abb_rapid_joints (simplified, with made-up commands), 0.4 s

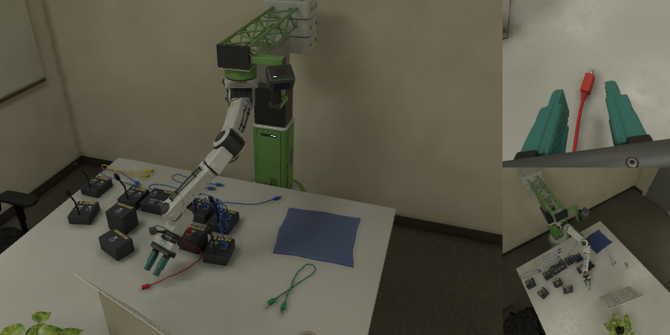R joints -19 89 132 69 -29 -21 85, 1021 -100 61, 72 -23 -66, -31 -95 0, 40. Torso joints 442. Base. Camera 2146 773 1314, -79 -32 -51, -36 93 -3
MoveAbsJ [-18.7,88.5,132.2,69.0,-29.1,-20.5,85.4], v10, fine, tool0;
g_MoveTo 39.7;
Set_torso [441.8];
Set_base [0.0,0.0,0.0];

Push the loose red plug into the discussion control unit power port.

MoveAbsJ [-16.9,87.6,133.4,65.5,-30.2,-18.6,85.4], v40, fine, tool0;
